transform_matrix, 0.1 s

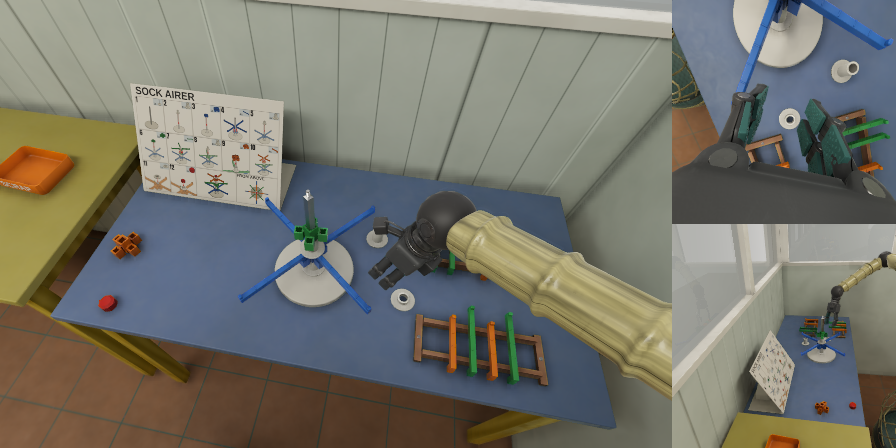R 653 -324 911, 13 26 -96, 88 -47 0, 51. Camera 273 -302 1552, 58 14 -80, 25 -97 1
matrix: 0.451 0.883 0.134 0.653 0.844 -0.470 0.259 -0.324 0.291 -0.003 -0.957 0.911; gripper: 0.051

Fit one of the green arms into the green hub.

matrix: 0.623 0.776 0.096 0.638 0.766 -0.631 0.122 -0.366 0.156 -0.003 -0.988 0.895; gripper: 0.030
